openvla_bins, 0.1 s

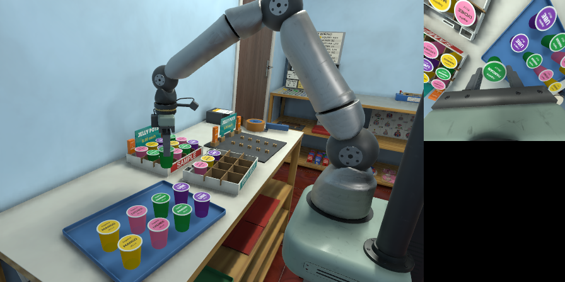R -146 25 880, -4 94 35, 20 35 -92, 53. Base. Camera 1262, 4 -93 -35

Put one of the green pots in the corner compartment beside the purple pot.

141 122 145 129 126 126 92 128 128 128
